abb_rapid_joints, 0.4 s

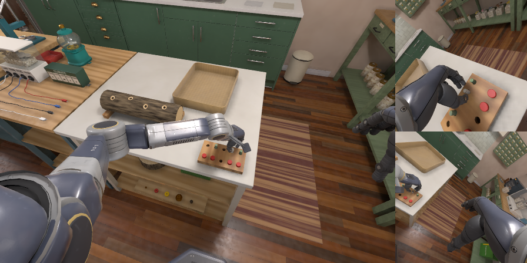R joints 72 90 -51 122 82 -98 46, 402 -259 364, 0 0 -100, 100 0 0, 96, tips 15 -12 123, 21 106 124, 4 106 125, -13 107 122, -28 104 102. L joints 22 62 -91 76 41 -50 37, 564 -3 54, 0 0 -100, -88 48 0, 22, tips 15 -29 125, 24 -67 126, 7 -65 125, -10 -41 66, -21 -39 60. Torso joints 632. Camera 108 20 669, 62 18 -77, 27 -96 0
T_ROB_R: MoveAbsJ [71.7,90.2,-51.5,121.9,82.3,-98.1,45.9], vmax, fine, tool0;
T_ROB_R: g_MoveTo 96.0;
T_ROB_R: Set_thumb [14.9,-12.0,123.1];
T_ROB_R: Set_index [21.1,105.7,124.2];
T_ROB_R: Set_middle [3.9,106.3,125.3];
T_ROB_R: Set_ring [-12.5,106.7,121.6];
T_ROB_R: Set_little [-28.2,104.4,102.2];
T_ROB_L: MoveAbsJ [21.5,61.9,-91.1,76.0,41.5,-50.4,36.8], vmax, fine, tool0;
T_ROB_L: g_MoveTo 22.4;
T_ROB_L: Set_thumb [14.7,-28.7,124.8];
T_ROB_L: Set_index [23.5,-66.8,125.9];
T_ROB_L: Set_middle [6.6,-65.3,125.4];
T_ROB_L: Set_ring [-10.0,-40.5,66.3];
T_ROB_L: Set_little [-21.0,-39.5,59.5];
Set_torso [632.0];

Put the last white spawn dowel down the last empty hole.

T_ROB_L: MoveAbsJ [21.5,60.5,-91.6,74.8,40.2,-48.9,36.7], vmax, fine, tool0;
T_ROB_L: g_MoveTo 7.0;
T_ROB_L: Set_thumb [14.8,-37.5,124.8];
T_ROB_L: Set_index [23.5,-58.7,125.9];
T_ROB_L: Set_middle [6.6,-58.0,125.4];
T_ROB_L: Set_little [-21.6,-39.7,59.6];
